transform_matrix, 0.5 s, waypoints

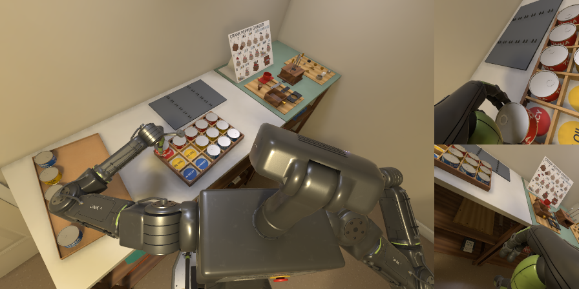R 277 -399 145, 7 5 -100, 92 38 8, 28, tips 15 25 124, 24 68 125, 6 69 125, -10 40 66, -22 39 59. L 460 290 97, -1 0 -100, -99 -12 1, 59, tips 15 -8 124, 24 -83 125, 6 -81 125, -10 -43 56, -22 -42 51. Base. Camera -90 165 851, 59 -14 -80, -7 -99 12
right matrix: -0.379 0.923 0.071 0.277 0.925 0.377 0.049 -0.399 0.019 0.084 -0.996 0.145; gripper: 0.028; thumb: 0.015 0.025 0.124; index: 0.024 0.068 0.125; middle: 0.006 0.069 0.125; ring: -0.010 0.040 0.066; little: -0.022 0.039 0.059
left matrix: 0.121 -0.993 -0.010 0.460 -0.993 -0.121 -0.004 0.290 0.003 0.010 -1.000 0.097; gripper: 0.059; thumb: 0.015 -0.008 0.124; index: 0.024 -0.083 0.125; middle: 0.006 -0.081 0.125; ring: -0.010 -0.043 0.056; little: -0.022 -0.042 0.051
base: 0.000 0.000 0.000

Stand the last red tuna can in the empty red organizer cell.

right matrix: -0.380 0.922 0.071 0.276 0.925 0.377 0.050 -0.399 0.020 0.085 -0.996 0.145; index: 0.024 0.069 0.125; ring: -0.010 0.040 0.065
left matrix: 0.122 -0.993 -0.007 0.474 -0.993 -0.122 -0.002 0.271 0.001 0.007 -1.000 0.091; gripper: 0.045; thumb: 0.016 -0.026 0.123; index: 0.023 -0.074 0.125; middle: 0.006 -0.072 0.123; little: -0.022 -0.042 0.050
base: 0.000 0.000 -0.001
